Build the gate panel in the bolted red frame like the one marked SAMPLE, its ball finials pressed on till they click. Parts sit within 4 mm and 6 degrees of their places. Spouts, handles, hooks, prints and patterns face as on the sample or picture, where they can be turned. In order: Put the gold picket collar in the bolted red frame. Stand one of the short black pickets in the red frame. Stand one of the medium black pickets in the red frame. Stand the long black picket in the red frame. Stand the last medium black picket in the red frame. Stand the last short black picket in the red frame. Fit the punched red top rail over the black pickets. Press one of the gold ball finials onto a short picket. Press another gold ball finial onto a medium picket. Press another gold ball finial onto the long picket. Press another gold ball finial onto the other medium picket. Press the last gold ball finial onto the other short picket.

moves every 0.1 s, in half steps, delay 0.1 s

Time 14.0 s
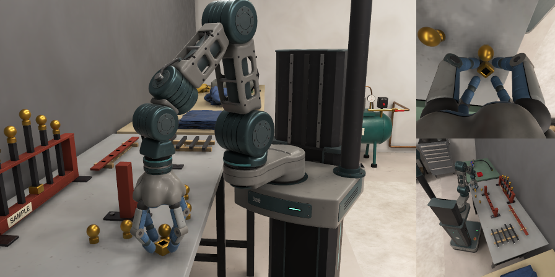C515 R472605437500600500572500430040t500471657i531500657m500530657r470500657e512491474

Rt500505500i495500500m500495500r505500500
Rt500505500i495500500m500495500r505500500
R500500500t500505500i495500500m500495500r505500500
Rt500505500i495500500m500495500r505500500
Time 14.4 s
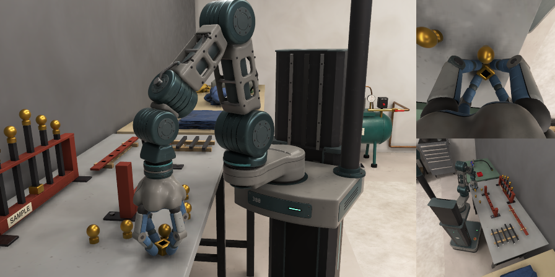C515 R472607437500600500572500431029t500477657i525500657m500524657r475500657e510492472

Rt500499500i495500500m500500499r505500500
Rt500507496i490500495m500489495r510500495
R500498500t500515493i480500489m500478489r521500489
R500478500t500520489i471500482m500470483r529500482
R500452500t500519490i472500483
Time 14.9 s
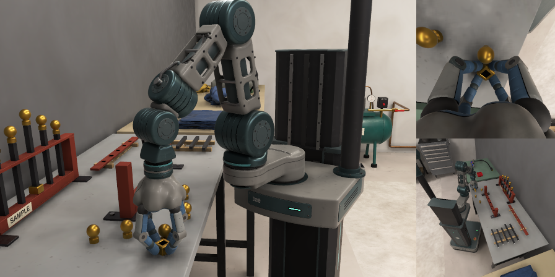C515 R472606437500600500572500431024t500479657i522500657m500522657r478500657e511492472

R500426503500504500500
R500412508500508500500i473500484
R499420517500516500500
R499438525500524500500
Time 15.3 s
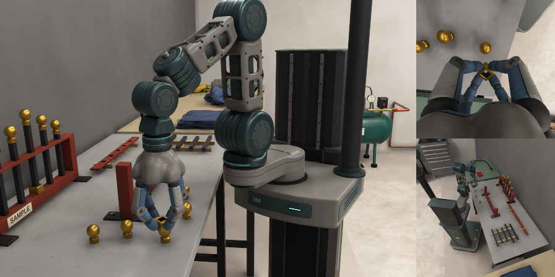C515 R472591438499600500569500428024t500479656i521500657m500522657r479500657e518490480

R499458537500532497500
R495470551500536497500e532502522
R495478571501538499500
R494480585500540500500
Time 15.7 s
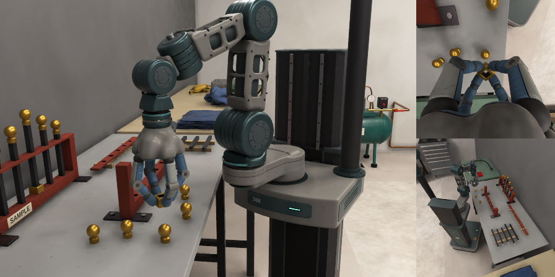C515 R472582447500600499550500414024t500479656i521500657m500522657r479500657e525490486

R492484600500538500500
R489486609501536499500
R488488610503534500500
R486490611503532500500
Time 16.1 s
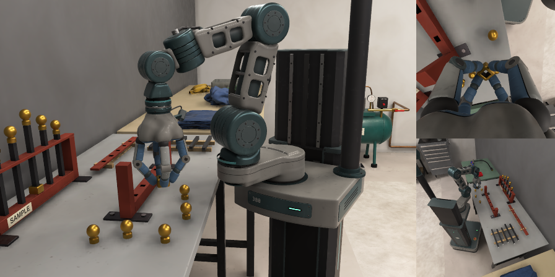C515 R470579465500600499528499404024t500479656i521500657m500522657r479500657e534493493

R486494614501532499500
R483496614500530500500
R482498613500530500500
R481498611501528499500
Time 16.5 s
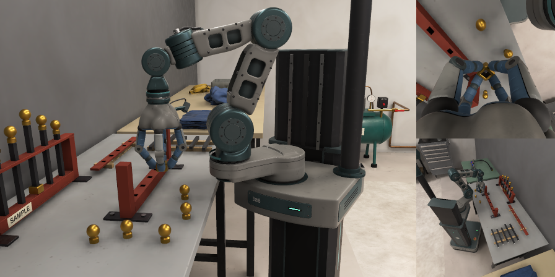C515 R467578492500600499502499400024t500479656i521500657m500522657r479500657e537495496

R476504610503524500500
R472514608503518500500
R467528602503510500500
R460542592501504501500
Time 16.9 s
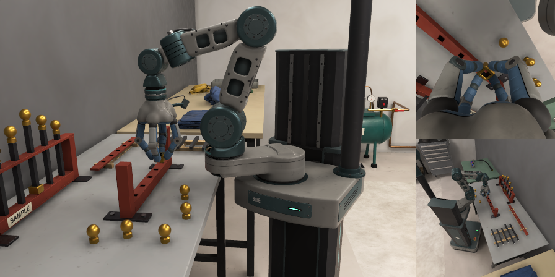C515 R462580515500600500486500401024t500479656i521500657m500522657r479500657e531494499

R458552569501502501500
R460556545
R468550522
R480536508
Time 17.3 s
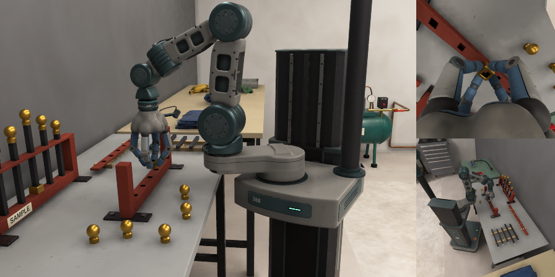C515 R454589528500600500485500401024t500479656i521500657m500522657r479500657e515490507

R490518501
R496506498
hold
hold
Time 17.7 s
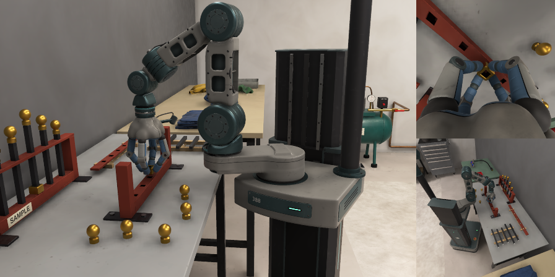C515 R452594529500600500485500401024t500479656i521500657m500522657r479500657e509490509

hold
hold
R501504499
R503508500
R503510500t500517491
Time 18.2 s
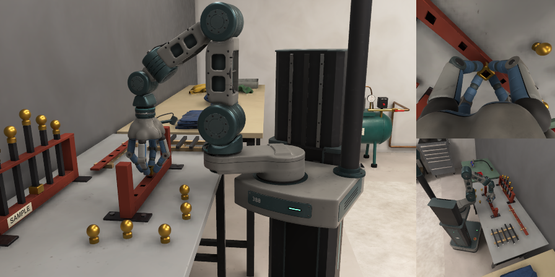C515 R452595529500600500485500401024t500479656i521500657m500522657r479500657e509490509

R500510500
R500508500499500499500
R500506500
hold
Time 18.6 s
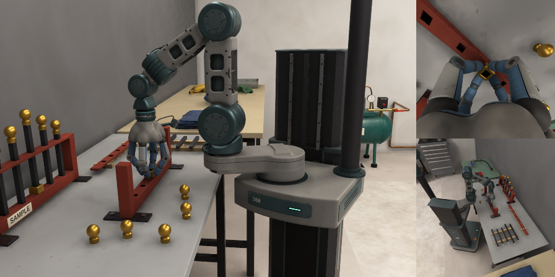C515 R452597529500600500485500401024t500479657i521500657m500522657r479500657e508490510

hold
R500500500
hold
Rt500513494i479500488m500478488r522500488
R500500500t500505498i492500497m500492497r508500497
R500502500t500499500i501500500m500501500r499500500
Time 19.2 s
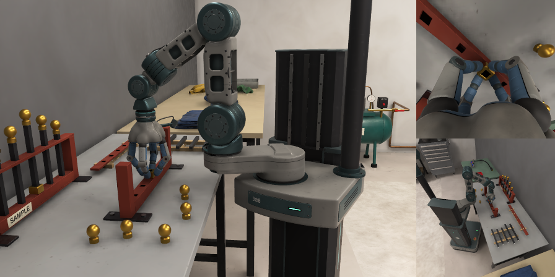C515 R452598529500600500485500401024t500479657i522500657m500522657r479500657e507490510

Rt500497500i503500500m500503500r497500500
Rt500495500i505500500m500505500r495500500
Rt500487500i513500500m500513500r487500500
Ri511500500m500511500
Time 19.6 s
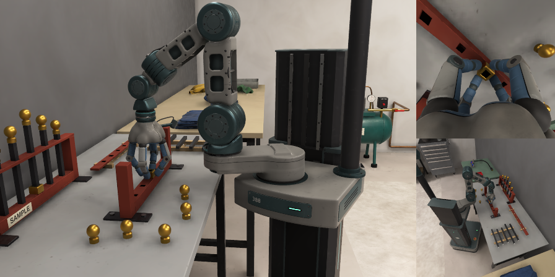C515 R452598529500600500485500401033t500474657i526500657m500527657r474500657e507490510

R500496500t500493500i507500500m500507500r492500500
R500482500
R500462500
R500438506500502500500
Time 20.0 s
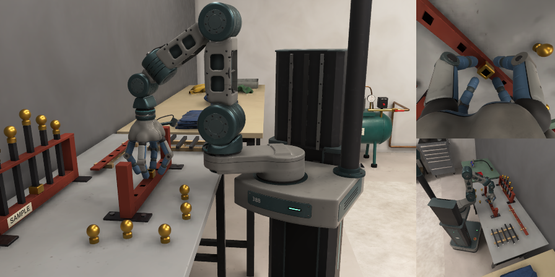C515 R452596529500600500485500401052t500465657i535500657m500536657r464500658e508490510

R500420514500506500500
R499410537500514500500
R498412559500524500500
R496428578499534499500
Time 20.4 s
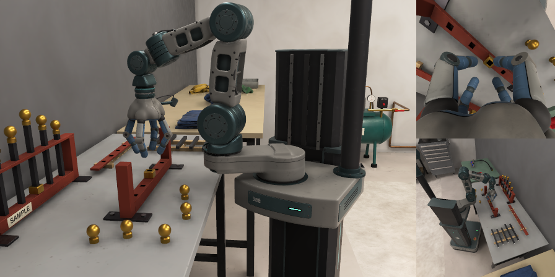C515 R452578534499600500478500402052t500465657i535500657m500536657r464500658e515491508

R494446588499538499500
R495460592500540500500
R497466593500542500500
R497468590501542499500
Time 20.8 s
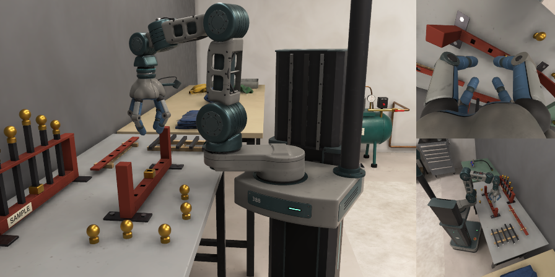C515 R451568550500600500456499410052t500465657i535500657m500536657r464500658e512490513

R496468586501540499500
R496470581500540500500
R497472579500540500500
R496474575500538500500
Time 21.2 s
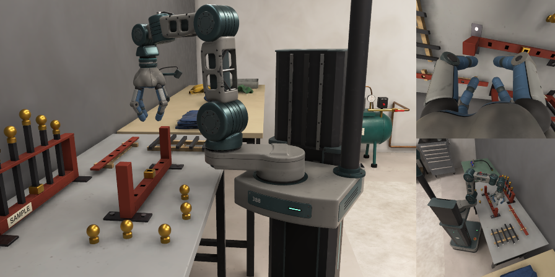C515 R450561570500600499428500430052t500465657i535500657m500536657r464500658e506490522

R496476569500538500500
R498476568501534501500
R498478568501528501500
R498484557500518500500
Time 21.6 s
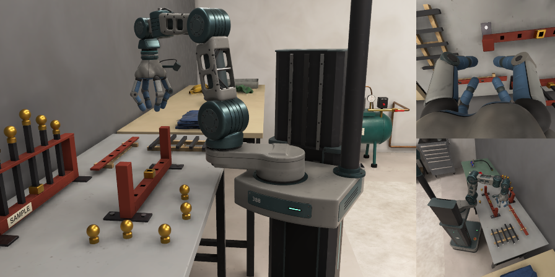C515 R449556583500600499414500449052t500465657i535500657m500536657r464500658e500491532

R497490541
R498494521
hold
hold
